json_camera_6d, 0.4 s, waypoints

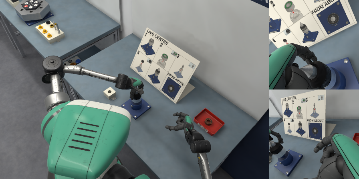R 180 152 1116, -69 1 73, 55 -65 52, 43, tips 15 7 124, 15 86 125, 6 44 74, -10 40 66, -21 39 59. L 9 23 1304, 0 62 78, -56 65 -52, 62, tips 15 -8 124, 24 -85 125, 6 -86 126, -10 -40 66, -21 -39 59. Base. Camera 1170, 0 -62 -78
{"right": {"position": [0.180, 0.152, 1.116], "rotation": [-0.479, -0.756, -0.446, 0.545, -0.654, 0.524], "gripper": 0.043, "thumb": [0.015, 0.007, 0.124], "index": [0.015, 0.086, 0.125], "middle": [0.006, 0.044, 0.074], "ring": [-0.010, 0.040, 0.066], "little": [-0.021, 0.039, 0.059]}, "left": {"position": [0.009, 0.023, 1.304], "rotation": [0.828, 0.437, -0.351, -0.560, 0.647, -0.517], "gripper": 0.062, "thumb": [0.015, -0.008, 0.124], "index": [0.024, -0.085, 0.125], "middle": [0.006, -0.086, 0.126], "ring": [-0.010, -0.040, 0.066], "little": [-0.021, -0.039, 0.059]}, "base": [0.000, 0.000, 0.000]}

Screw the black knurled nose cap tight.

{"right": {"position": [0.180, 0.152, 1.116], "rotation": [-0.478, -0.756, -0.447, 0.546, -0.654, 0.524], "gripper": 0.043, "thumb": [0.015, 0.007, 0.124], "index": [0.015, 0.086, 0.125], "middle": [0.006, 0.044, 0.074], "ring": [-0.010, 0.041, 0.065], "little": [-0.021, 0.039, 0.059]}, "left": {"position": [0.010, 0.022, 1.302], "rotation": [0.942, -0.266, 0.206, 0.336, 0.741, -0.581], "gripper": 0.062, "thumb": [0.015, -0.008, 0.124], "index": [0.024, -0.085, 0.125], "middle": [0.006, -0.086, 0.125], "ring": [-0.010, -0.040, 0.066], "little": [-0.021, -0.039, 0.060]}, "base": [0.000, 0.000, 0.000]}
